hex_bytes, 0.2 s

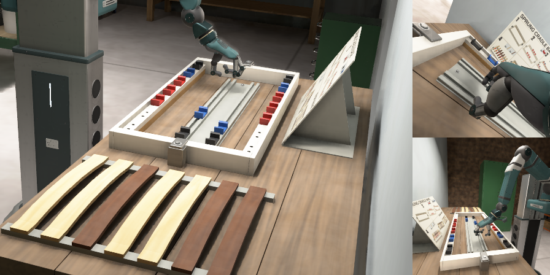R 114 605 1886, 8 100 0, 96 -7 -28, 22, tips 17 21 106, 17 73 107, 6 44 75. Base. Camera 649, 3 40 92, 100 -7 0

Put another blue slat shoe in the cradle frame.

800800800800800800C4E8008008008008008008008008007AC800800
